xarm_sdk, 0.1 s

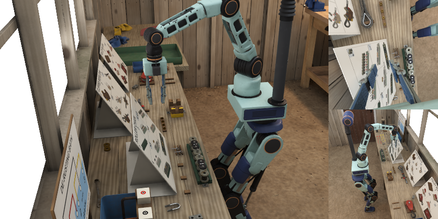R 499 199 263, 0 1 -100, -100 -7 0, 42. Base. Camera 598 1734 1007, -8 -88 -46, -99 10 -3
arm.set_servo_cartesian([499.2, 199.0, 263.3, 179.9, 0.6, -86.0])
arm.set_gripper_position(259)
base.move(0.0, 0.0, 0.0)

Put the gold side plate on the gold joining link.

arm.set_servo_cartesian([539.5, 182.2, 300.3, 180.1, 0.4, -85.4])
arm.set_gripper_position(296)
base.move(0.0, 0.1, 0.0)
